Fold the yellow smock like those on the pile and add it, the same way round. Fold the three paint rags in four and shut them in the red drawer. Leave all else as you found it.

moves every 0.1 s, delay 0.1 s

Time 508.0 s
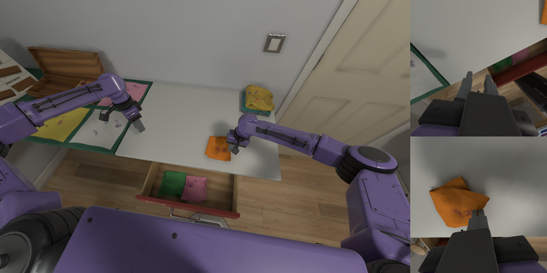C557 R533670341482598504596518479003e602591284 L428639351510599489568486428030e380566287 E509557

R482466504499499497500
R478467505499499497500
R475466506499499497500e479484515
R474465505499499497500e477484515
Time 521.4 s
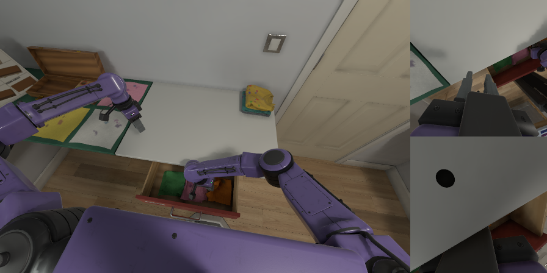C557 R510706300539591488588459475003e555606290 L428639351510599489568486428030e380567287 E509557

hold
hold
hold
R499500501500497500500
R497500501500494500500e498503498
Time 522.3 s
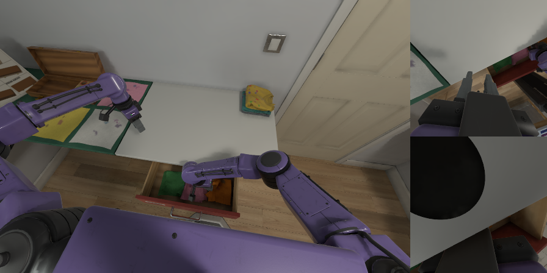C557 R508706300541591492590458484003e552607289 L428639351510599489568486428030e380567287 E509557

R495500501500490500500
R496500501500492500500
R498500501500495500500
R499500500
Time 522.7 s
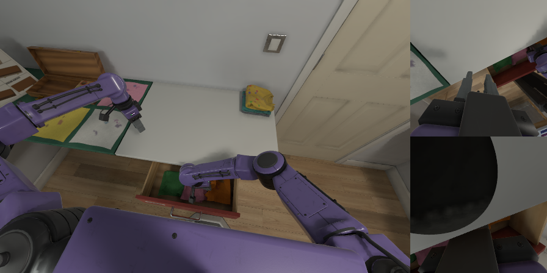C557 R506706301542591497591458496003e550607289 L428639351510599489568486428030e380567287 E509557

hold
hold
R499500500500501501507
R498501500500502502517
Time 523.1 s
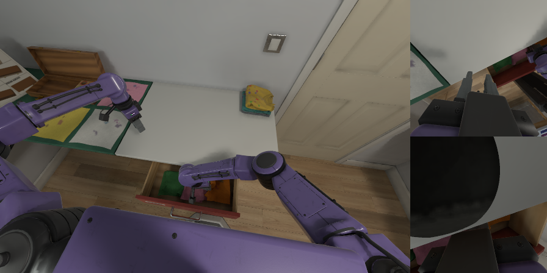C557 R506706301542591497591458498003e549607289 L428639351510599489568486428030e380567287 E509557

R495501501500503504500
R492500501500503507500e507502501
R489500502500503508500e508502500
R487500502500503509500e508502500
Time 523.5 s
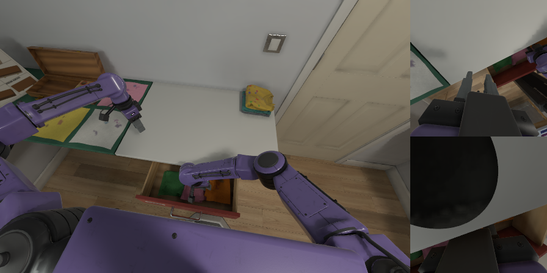C557 R504706301537593496593463495020e551607289 L428639351510599489568486428030e380567287 E509557

R486500502501504509500
R486499501501505510503
R486497501501505511500
R487494500501505511500
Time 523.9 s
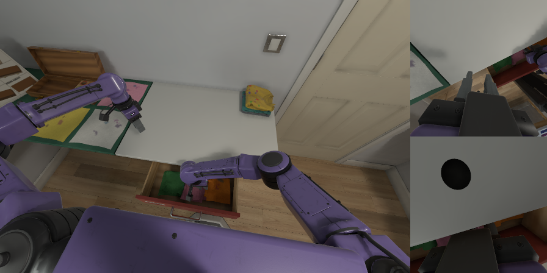C557 R499706302525597495596474489023e553608289 L428639351510599489568486428030e380567287 E509557

R490486499502504511500
R494479498503503511500e524489508
R496472497503502510500e528486508
R498468496503501510500e528485507
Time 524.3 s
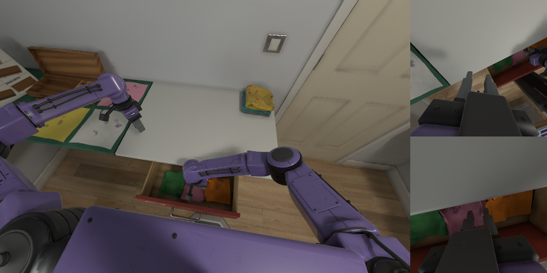C557 R495701302511599497598488484023e560605291 L428639351510599489568486428030e380567287 E509557

R502465495502501508500e529482507
R507464494501500507500e531482505
R511464494501500506500
R515466494500500506500
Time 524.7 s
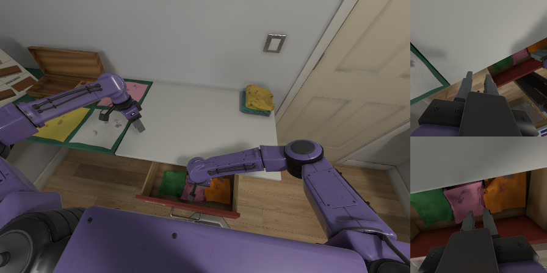C557 R496689300502600500599498483023e571599294 L428639351510599489568486428030e380567287 E509557

R516471494500500506500
R516476495500500505500
R511485496
hold
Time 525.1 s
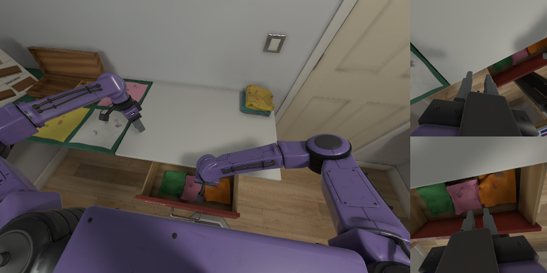C557 R502677298493600501598507483023e582592294 L428639351510599489568486428030e379567287 E509557

hold
hold
hold
R501501500500505500500e501503499
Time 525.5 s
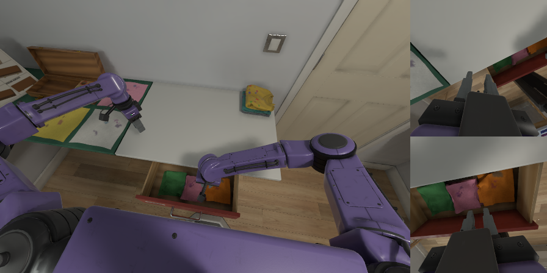C557 R502676297493600501598507483023e584590294 L428639351510599489568486428030e380567287 E509557

R502501499500509499500e501503499
R503501498499513499500
R503502498499515499500
R503503498499517499500
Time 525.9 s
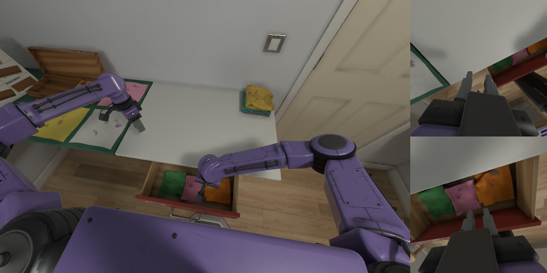C557 R503677297494600501596506472023e584591293 L428639351510599489568486428030e379567287 E509557

R504505498500518499503e501502499
R504506498499519499500e501505498
R504508498499520499500e501506498
R504509499499521499500e500506498
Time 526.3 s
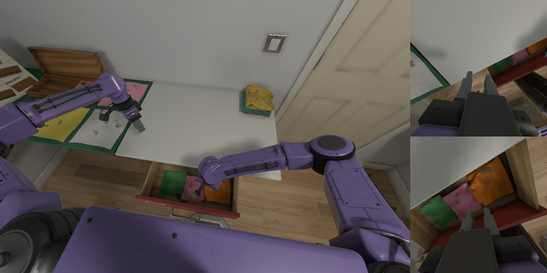C557 R504679296496600501587504450026e584592293 L428639351510599489568486428030e380567287 E509557

R504511499499521499500
R505513499499522499500
R505514498499522499503
R504514498500520499500e499509497
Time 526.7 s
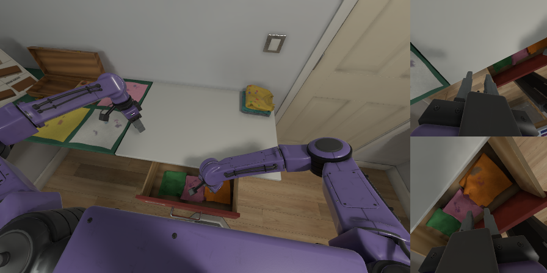C557 R506683296497600501570502428026e584594293 L428639351510599489568486428030e380567287 E509557

R502513498500517499500e502519492
R498511498500514500500e511551471
R496509498499513501500e514579445
R504510500500513499500e509586429
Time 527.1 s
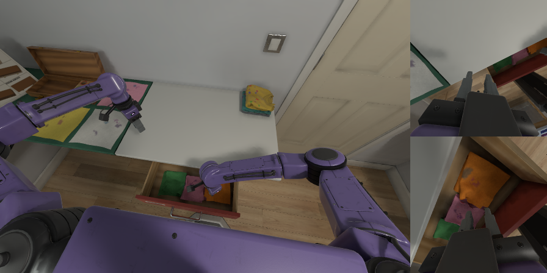C557 R506687295498600501553501415029e585601289 L428639351510599489568486428030e380567287 E509557

R510512501500513498500e499568432
R511516501500513498500e492549443
R507520501500514499500e487536451
R505526500501515499500e485529457
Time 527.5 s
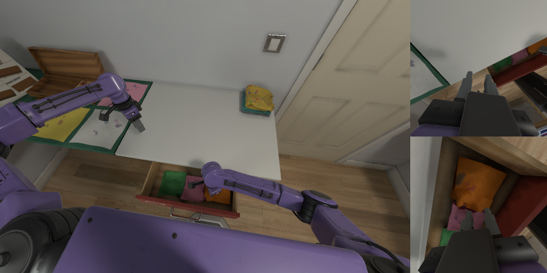C557 R507691296499600499540500408029e586628266 L428639351510599490568486428030e379567287 E509557

R504530500501514499500e487520469
R504532500501511499500e491511483
R502529501e494505493
R500522501501502500512
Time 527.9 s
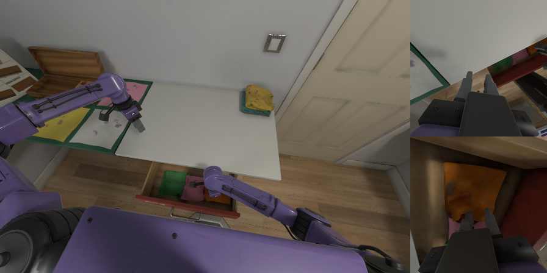C557 R509703296500600499522499402029e581636254 L428639351510599489568486428030e380567287 E509557

R499512501
R498504501500500501512
R498500502
R498500501500500500510
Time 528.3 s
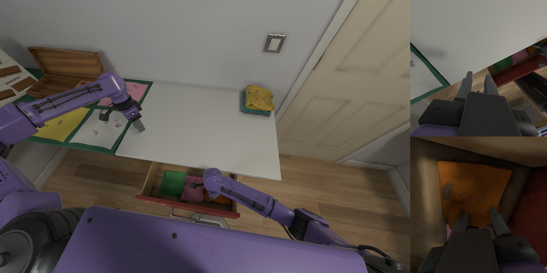C557 R509707296500600500521500402051e580636253 L428639351510599489568486428030e380567287 E509557

R498500501
R498501501500500500511
R498500502
R499500502500500500511
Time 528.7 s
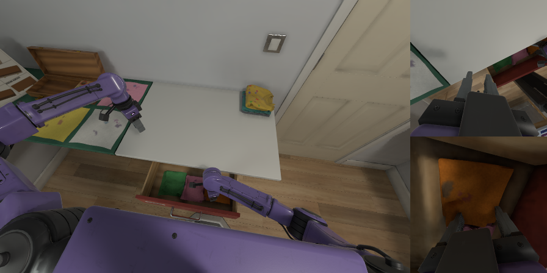C557 R508708296500600500521499402072e579636254 L428639351510599489568486428030e380567287 E509557

R499500502
R499501501500500500510
R499501501
R499501501
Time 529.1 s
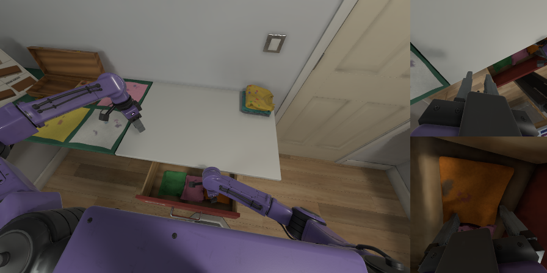C557 R508708297500600499521499402093e578636254 L428639351510599489568486428030e379567287 E509557

R499502501
R499497500
R500486499
R500475498501498500495e505499499
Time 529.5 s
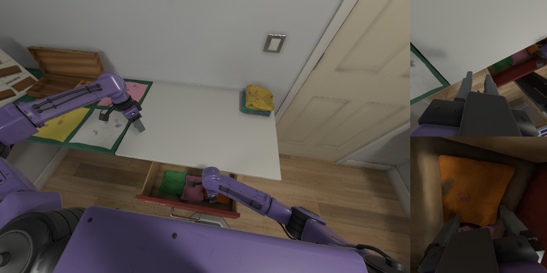C557 R508707297500600499521499402093e578636255 L428639351510599489568486428030e380567287 E509557

R500469498500494500500e506498500
R500467497500488500489e506497502
R501465497500483500500e507495506
R501466496500480500489e508494507
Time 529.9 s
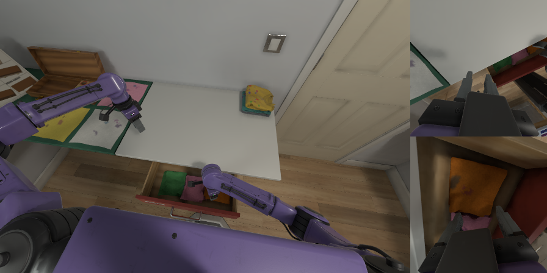C557 R508696296500600500531500405077e580636255 L428639351510599489568486428030e380567287 E509557

R502467495499478499500e508494508
R502470494499478499490e507494509
R503473494500479500500e507494508
R503478494500481500493e507495506
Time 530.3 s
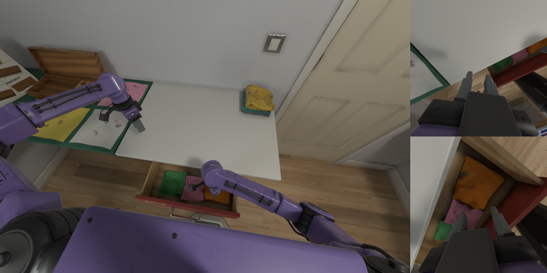C557 R508684294500600500555500417056e583633257 L428639351510599489568486428030e380567287 E509557

R503482495500483500500e505495505
R502488496499487499500
R501494498
hold
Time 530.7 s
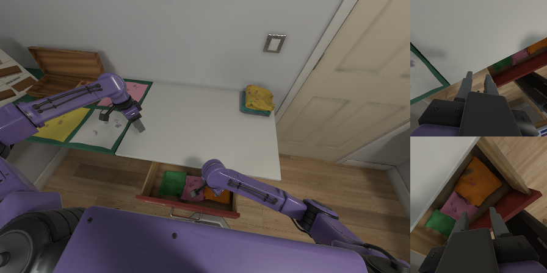C557 R509678293500600500571500429049e586632259 L428639351510599489568486428030e379567287 E509557

hold
hold
R501499493501496500494
R502499485502491499486
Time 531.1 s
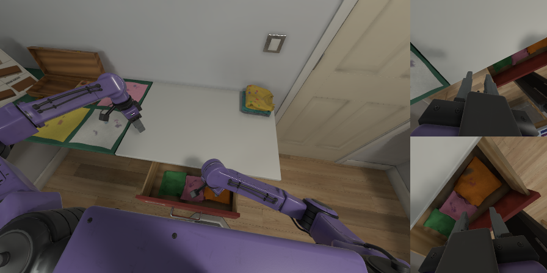C557 R509678293501600500571500430048e586631260 L428639351510599489568486428030e380567287 E509557

R502498478503487498500e506502493
R502498475504486498490e506502492
R501499472504484497500e506502491
R501500469504482497491e506501491
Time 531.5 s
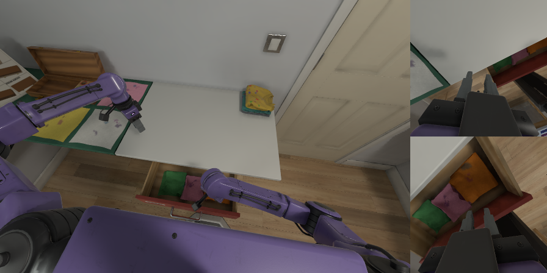C557 R510677285502600504582501442025e588632258 L428639351510599489568486428030e380567287 E509557

R501501466505482497500e505502490
R500502463505482497492e504503489
R499507460506483497500e503504488
R498513460507484497500e501504489
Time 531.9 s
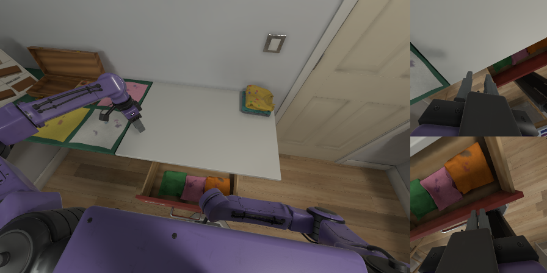C557 R510678272504599511593500463007e590632254 L428639351510599489568486428030e380567287 E509557

R498519470507487498500e501503493
R499524483506489498493
R500529496505491499500
R500532502504493499500
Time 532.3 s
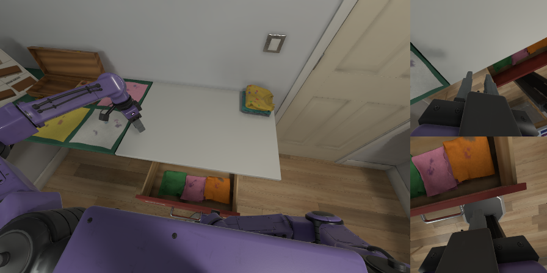C557 R509685262505598521598500478000e590633251 L428639351510599489568486428030e380567287 E509557

R501529508503496500500
R502523511502499500500
R502513509502500500500
hold
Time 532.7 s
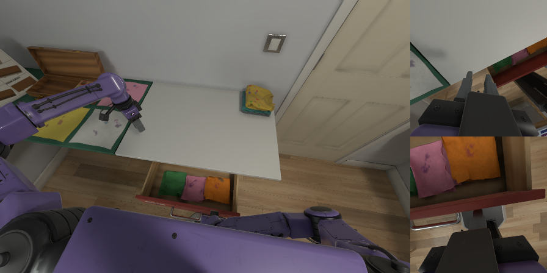C557 R510695265505597525599500483000e590632254 L428639351510599489568486428030e380567287 E509557

hold
hold
R501500506501500500500e501500499
R502501513503500500500
R503501520505500499500
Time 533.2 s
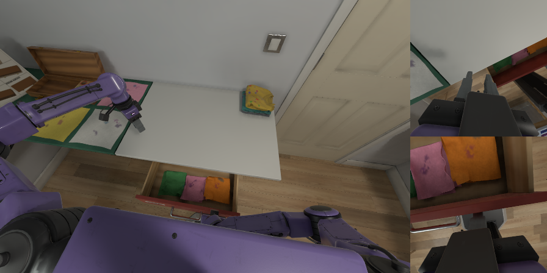C557 R510696266505596526599500483000e590632255 L428639351510599489568486428030e380567287 E509557

R504501525507500499500
R505501528508500499500
R505501530508500499500
R506501531509500498500
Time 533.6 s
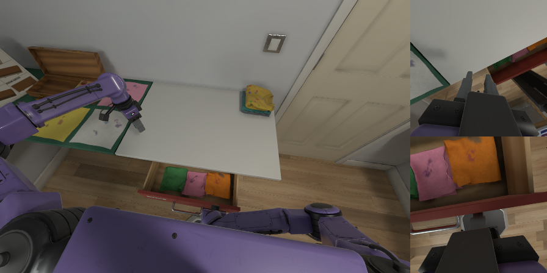C557 R511696273505594533599500483000e591631257 L428639351510599490568486428030e380567287 E509557

R506501533509500498500e500496507
R506501533510500498500
R506501535510500498500
R506501535511500498500
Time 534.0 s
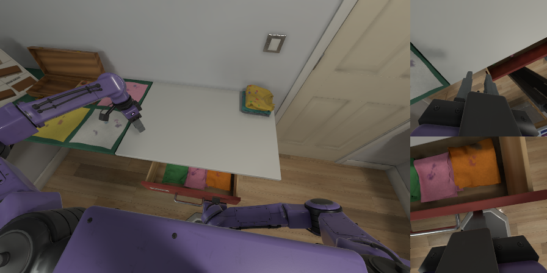C557 R513697284507590543599500483000e591629260 L428639351510599490568486428030e380567287 E509557

R506501535511500498500
R506501535510500499500
R506500534509500499500
R506500532508501499500
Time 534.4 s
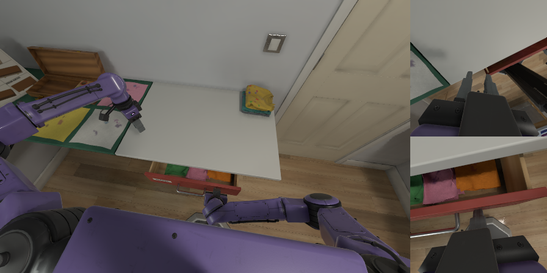C557 R515697296509584554599500484000e590627264 L428639351510599490568486428030e380567287 E509557

R505500530508501499500
R505499528507500499500e496490515
R505499527506500499500e496490515
R504499525505500499500
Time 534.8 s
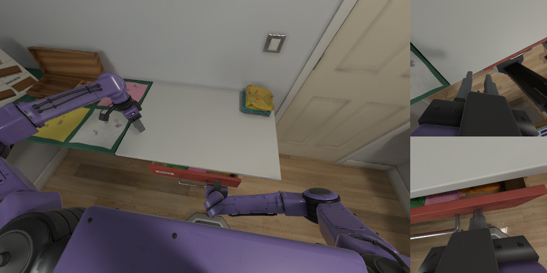C557 R516697306510578561599500483000e589625268 L428639351510599490568486428030e380567287 E509557

R504499522505500499500
R502499514
hold
hold
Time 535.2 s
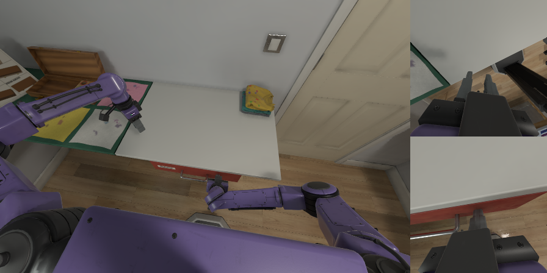C557 R518697313511575565599500484000e588622271 L428639351510599489568486428030e380567287 E509557

hold
R501499504
R501499506
R501499507
R501499507
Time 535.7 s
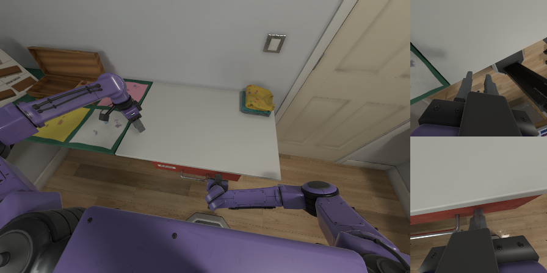C557 R518697314511575565599500484000e588622272 L428639351510599490568486428030e380567287 E509557

R501499507
R501499507
hold
R501500505
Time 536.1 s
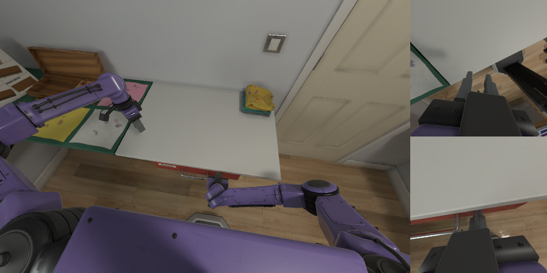C557 R518697316511575565599500483000e588622272 L428639351510599489568486428030e380567287 E509557

hold
hold
hold
R499498493 L499501498500499500507
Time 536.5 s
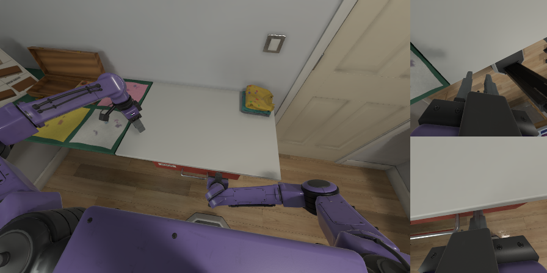C557 R518697316511575565599500483000e588622273 L428639351510599490568486428030e380567287 E509557

R497496481501500500510 L499500494501498500516
R497493470498500501500 L498500490501497501500
R500488468494499502531 L498499487501497501511
R509480470488498503500 L497499485500496501500
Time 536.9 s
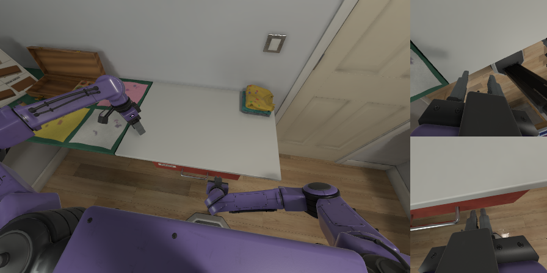C557 R517695309511576564599500484025e589623270 L428639348509599491569487429056e378567284 E509557

R519473473484497504521 L497500485500496500511
R527467476481496504500e545473492 L497500485500495500500
R531465476479496504517 L497500485500495501511
R533467478479496504500 L497500484501495501500
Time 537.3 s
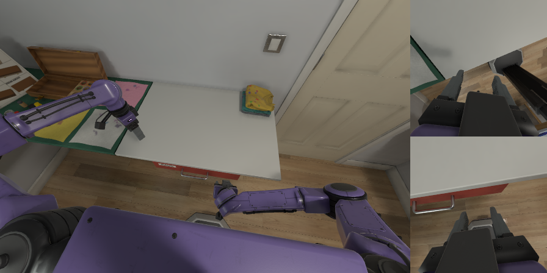C557 R524685299504587548599503488066e601617268 L426639343510599492573487433078e375568279 E509557

R533469479480497504514 L497500484501496501509
R532472482481497503500 L497500485501496500500
R530474484482497503511 L497500487500496500507
R528477487484498503500e526471480 L498500488500496500500
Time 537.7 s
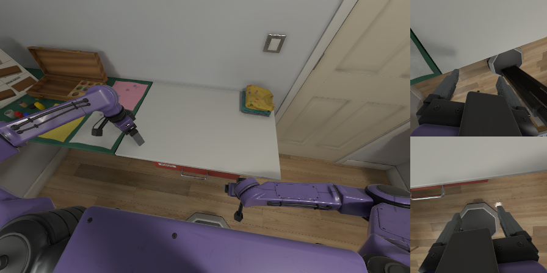C557 R536674291497597526599505491094e616603263 L425639337509599494577489437094e373569274 E509557

R524481489487498503500e520477480 L498500490500497501500
R516488494491499502500
L499500497
R502499500
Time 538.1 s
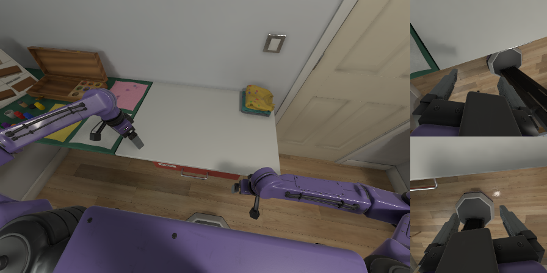C557 R544668288493599511599507493094e624594256 L424639334508599494579490440094e371571270 E509557

hold
hold
hold
hold
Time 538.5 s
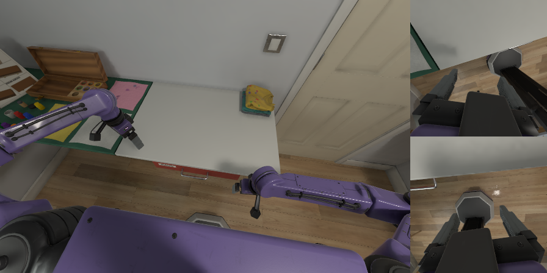C557 R544668288494599511599507492094e625594255 L424639334508599494579490440094e371571270 E509557

hold
hold
hold
hold
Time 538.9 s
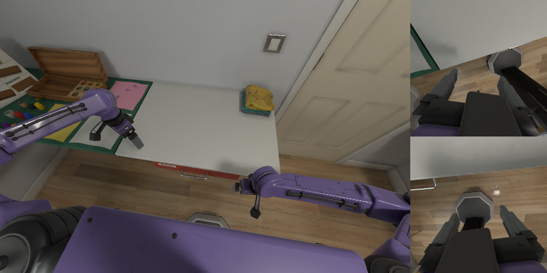C557 R544668288494599511599507492094e625594256 L424639334508599494579490440094e371571270 E509557

hold
hold
hold
hold
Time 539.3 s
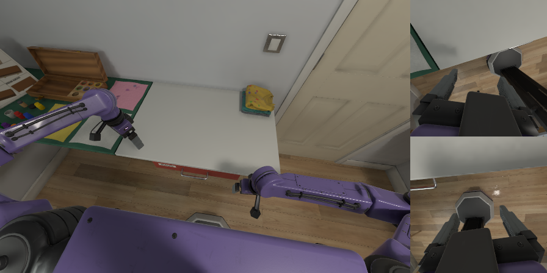C557 R544668288494599511599507492094e625594256 L424639334508599494579490440094e371571270 E509557

done
